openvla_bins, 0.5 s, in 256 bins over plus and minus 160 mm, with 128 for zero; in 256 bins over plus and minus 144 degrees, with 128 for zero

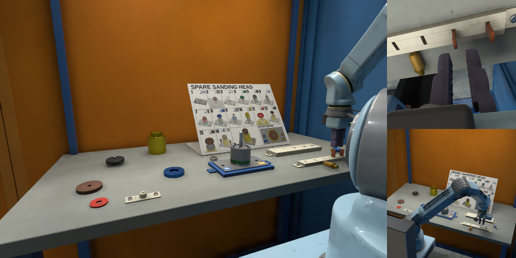R 462 47 638, 2 98 19, 94 -8 32, 15. Camera 229, -1 -98 -18

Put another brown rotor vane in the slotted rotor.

127 141 137 128 128 128 53
